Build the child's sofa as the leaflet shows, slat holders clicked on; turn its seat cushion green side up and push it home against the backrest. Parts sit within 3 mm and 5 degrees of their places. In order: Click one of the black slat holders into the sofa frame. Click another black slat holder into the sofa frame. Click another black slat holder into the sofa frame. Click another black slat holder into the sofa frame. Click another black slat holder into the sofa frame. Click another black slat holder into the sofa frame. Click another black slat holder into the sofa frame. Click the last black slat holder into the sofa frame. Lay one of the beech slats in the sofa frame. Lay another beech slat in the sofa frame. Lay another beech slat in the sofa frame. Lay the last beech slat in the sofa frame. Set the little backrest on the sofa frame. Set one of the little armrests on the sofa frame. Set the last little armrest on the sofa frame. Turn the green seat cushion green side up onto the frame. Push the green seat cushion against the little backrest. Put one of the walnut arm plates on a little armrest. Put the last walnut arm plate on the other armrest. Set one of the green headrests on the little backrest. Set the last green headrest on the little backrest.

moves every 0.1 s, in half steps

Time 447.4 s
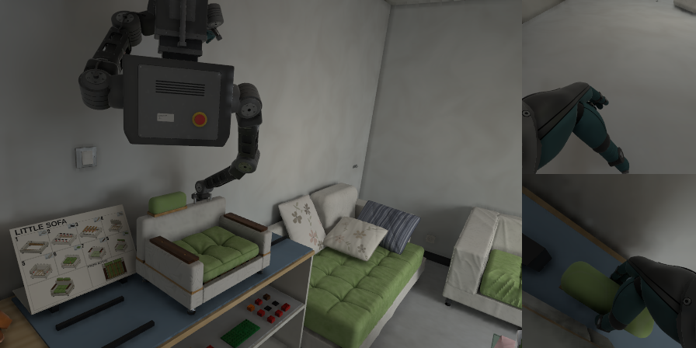C514 R436684669534590473430544557059t516512623i521585626m504585626r488584622e493579621 L425456680432555548460527412096t515512623i521394624m504394625r487393622e371459595

Rt500535494
R500504500
R500496500
R500482500
R502460498
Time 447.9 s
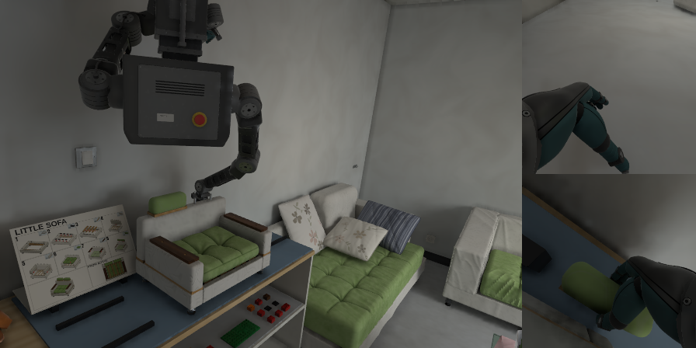C514 R435683669534590473430544557055t515514624i520584626m504584626r488583622e494579621 L424456680432555548460527412096t515512623i521394624m504394625r487393622e371459595

R502438496500500500500
R500412498
R500396498
R500388496
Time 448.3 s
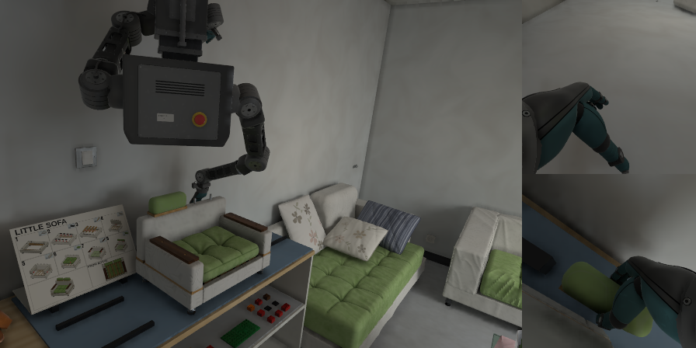C514 R436667668534590473430543557055t515515624i520584626m504584626r488583622e505576623 L425456680432555548460527412096t515512623i521394624m504394625r487393622e371459595

R502386494e555466518
R503386492
R503386492500500502500
R505388484
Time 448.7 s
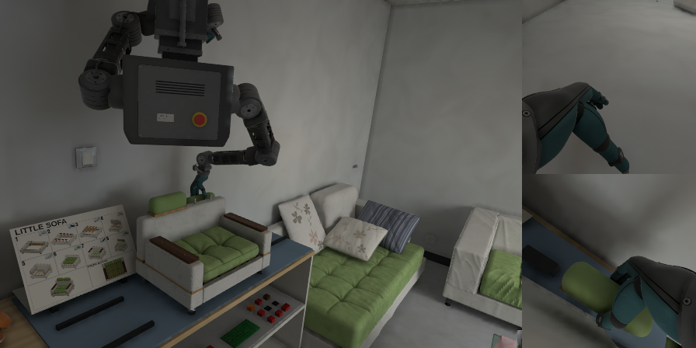C514 R436644666534590474430543557055t515515624i520584626m504584626r488583622e516569625 L425456680432555548460527412096t515512623i521394624m504394625r487393622e371459595

R508392476500500502500
R510398465502500502500
R515406451502500504500
R522424435504500504500
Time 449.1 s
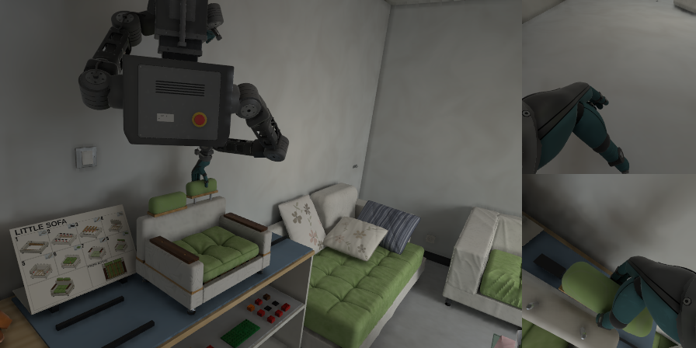C514 R438624659531592475429540558055t515515624i520584626m504584626r488583622e525564625 L425456680432555548460527412096t515512623i521394624m504394625r487393622e371459595

R523444429504500506500
R521470429504498506500
R520486441
R515500459502500502500
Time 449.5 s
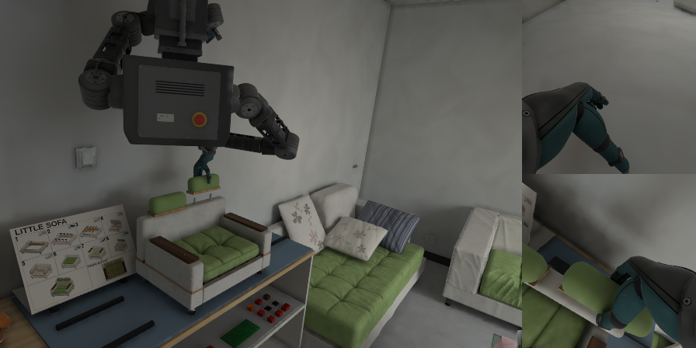C514 R443616646528593478427536558055t515515624i520584626m504584626r488583622e535560620 L425456680432555548460527412096t515512623i521394624m504394625r487393622e371459595

R508506474i501475495r500491499
R503506490500500502500
hold
R500500502
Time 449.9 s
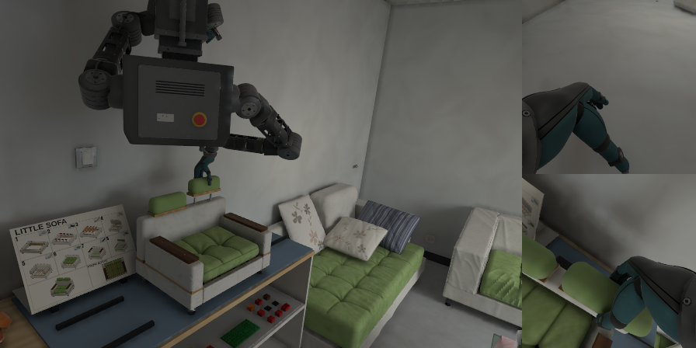C514 R444617642527594479427535558055t515514624i521584626m504584626r488583622e537560618 L425456680432555548460527412096t515512623i521394624m504394625r487393622e371459595

hold
hold
R497502488504500504500
R495504478507500509500
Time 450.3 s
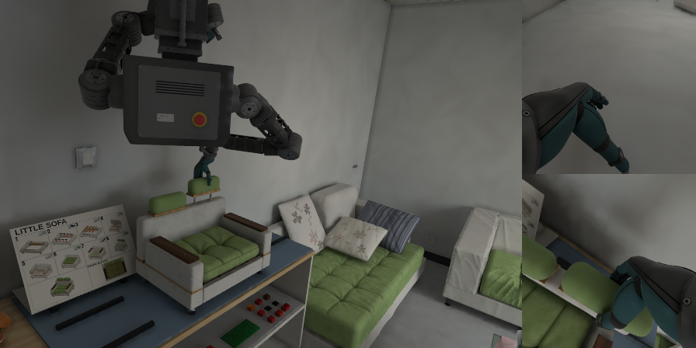C514 R443618641525595480426532559055t515514624i522584626m504584626r488583622e538560618 L425456680432555548460527412096t515512623i521394624m504394625r487393622e371459595

R497510480508500507500
R499512492
R498520500e500500500
R500526500
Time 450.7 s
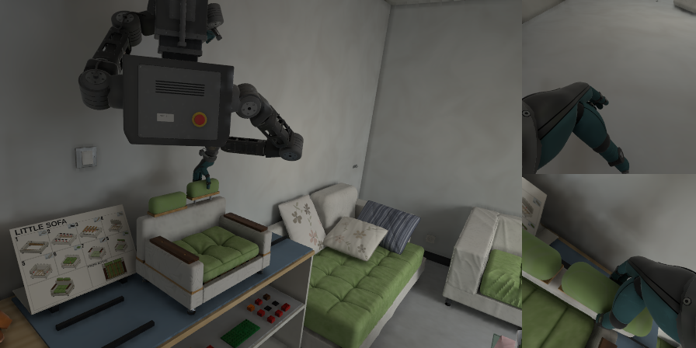C514 R443620639523596482425529560055t515514624i522584626m504584626r488583622e539560616 L425456680432555548460527412096t515512623i521394624m504394625r487393622e371459595

R500530500
R500532498
R500530498
R500526500
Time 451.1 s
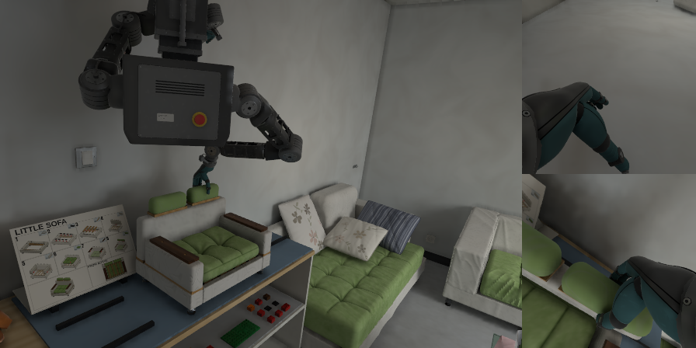C514 R443627639524596482425530560055t515514624i522584626m504584626r488583622e539561615 L425456680432555548460527412096t515512623i521394624m504394625r487393622e371459595

R500518500
R500512500
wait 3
R500506500t500517499i500488499m500493499r500495499
R500502500t500501500i500500501m500499500r500500501
Rt500498500i500502500m500502500r500502500
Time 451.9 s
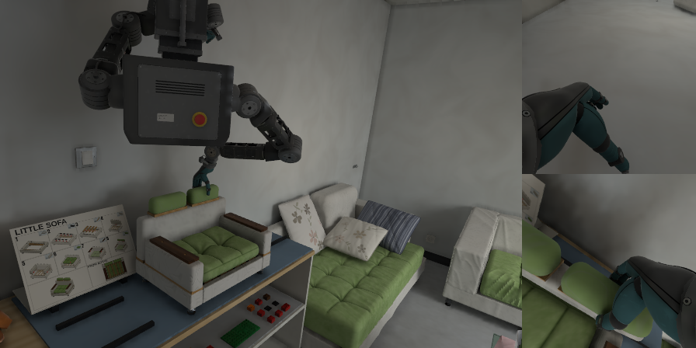C514 R443628639523596482425529560058t515511624i522584626m504584626r488583622e538562615 L425456680432555548460527412096t515512623i521394624m504394625r487393622e371459595

Rt500497500i500504500m500504500r500504500
Rt500490500i500510499m500510499r500510499
Rt500488500i500510499m500510499r500510500
Rt500489501i500506500m500506500
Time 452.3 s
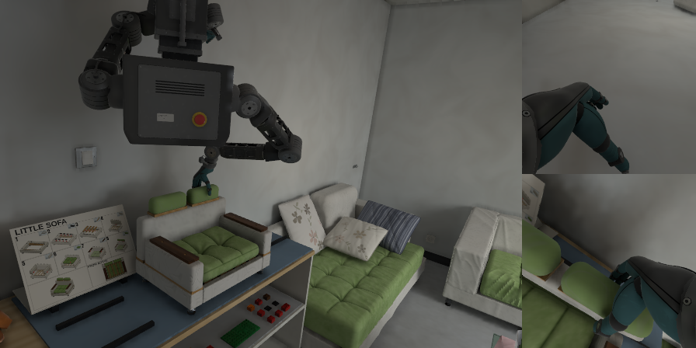C514 R443628639523596482425529560078t515501624i522594625m504594625r488593622e538562615 L425456680432555548460527412096t515512623i521394624m504394625r487393622e371459595

Rt500496500i499501500m500501500
Rt500501500
R500494500t500503500
R502482500
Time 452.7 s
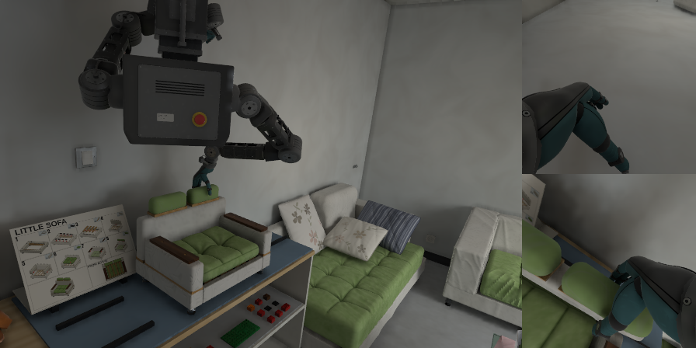C514 R443628639523596482425529560079t515500624i521594625m504594625r488594622e538562615 L425456680432555548460527412096t515512623i521394624m504394625r487393622e371459595

R502462500
R500440502
R502426504
R507420511
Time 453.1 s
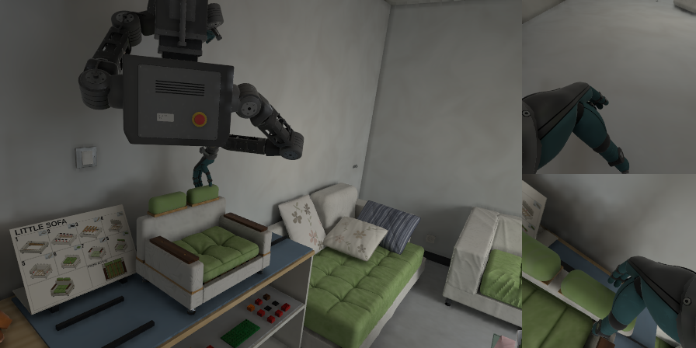C514 R443616640523596483425529560079t515500624i521594625m504594625r488594622e540559617 L425456680432555548460527412096t515512623i521394624m504394625r487393622e371459595

R522426528
R537440547
R554456566
R563468578
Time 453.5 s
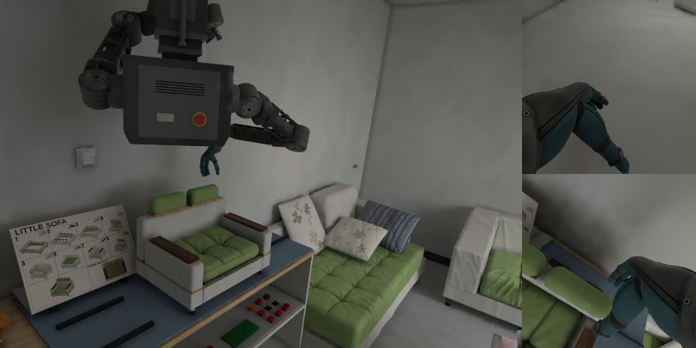C514 R451604650524596482425529560079t515500624i521594625m504594625r488594622e545551618 L425456680432555548460527412096t515512623i521394624m504394625r487393622e371459595

R567476583
R563480578
R552482566
R537486547
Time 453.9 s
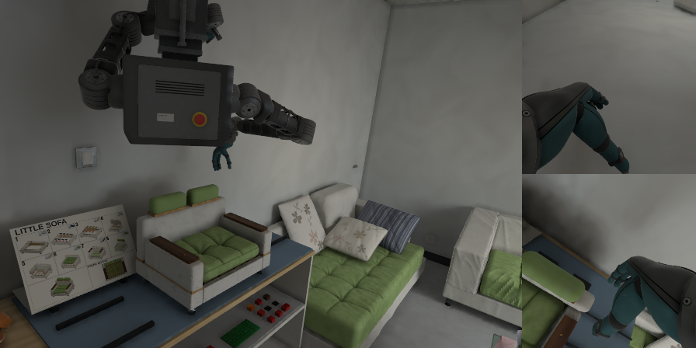C514 R463600664523596482425529560079t515500624i521594625m504594625r488594622e550543617 L425456680432555548460527412096t515512623i521394624m504394625r487393622e371459595

R522494526
hold
hold
R500500500
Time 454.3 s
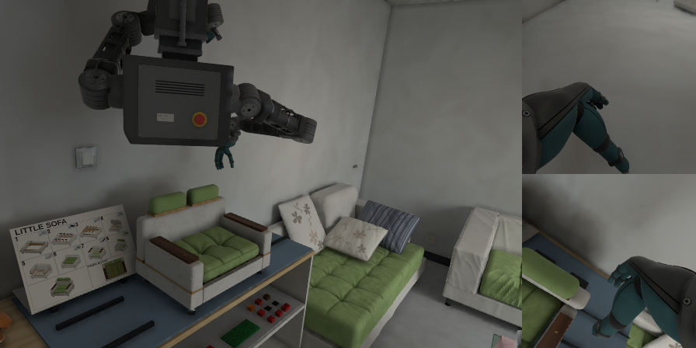C514 R465599667523596482425529560079t515500624i521594625m504594625r488594622e551541617 L425456680432555548460527412096t515512623i521394624m504394625r487393622e371459595

hold
hold
hold
hold
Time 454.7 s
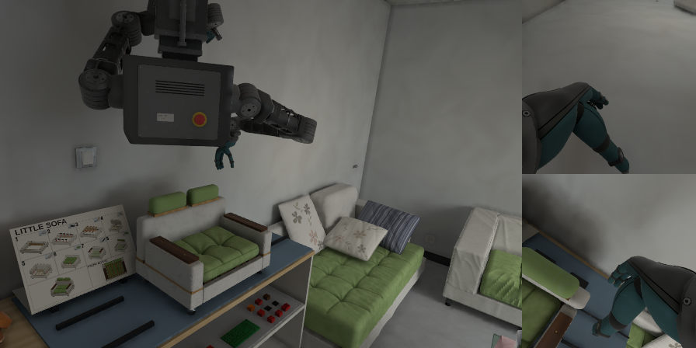C514 R465599667524596482425529560079t515500624i521594625m504594625r488594622e551541617 L425456680432555548460527412096t515512623i521394624m504394625r487393622e371459595

hold
hold
hold
hold
